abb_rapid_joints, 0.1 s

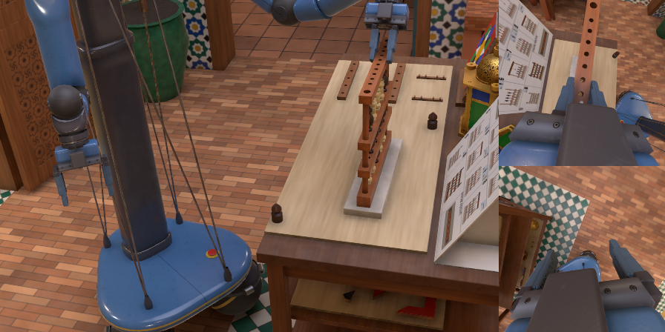R joints 23 -4 127 0 -106 0, 417 -358 967, 27 -11 -96, -39 -92 0, 94. L joints 21 50 72 43 -107 -60, 712 301 1174, 36 -56 -74, -84 -54 0, 28. Torso joints 741. Base. Camera 1723 -819 1890, -68 48 -55, 62 78 -8
T_ROB_R: MoveAbsJ [23.0,-3.9,126.5,0.0,-105.6,0.3], vmax, fine, tool0;
T_ROB_R: g_MoveTo 94.0;
T_ROB_L: MoveAbsJ [21.0,50.3,72.1,43.1,-106.5,-59.8], vmax, fine, tool0;
T_ROB_L: g_MoveTo 27.7;
Set_torso [741.3];
Set_base [0.0,0.0,0.0];

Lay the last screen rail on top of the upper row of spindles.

T_ROB_L: MoveAbsJ [20.9,49.5,72.3,43.0,-106.0,-60.1], vmax, fine, tool0;
T_ROB_L: g_MoveTo 0.4;
